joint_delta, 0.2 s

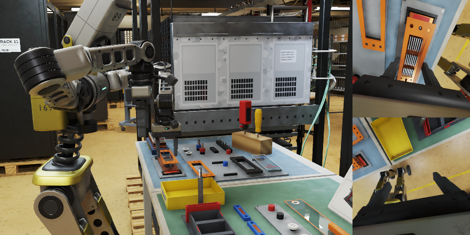R joints -8 105 32 134 -63 96 -129, 273 -298 231, 0 0 -100, 0 -100 0, 110. L joints 100 29 -113 121 -92 70 10, 332 79 47, 0 -1 -100, -99 -16 0, 57. Torso joints 431. Base. Camera 347 -1241 424, 2 98 -17, 100 -2 -2

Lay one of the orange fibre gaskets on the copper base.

L490497494496487494502490 B500500500
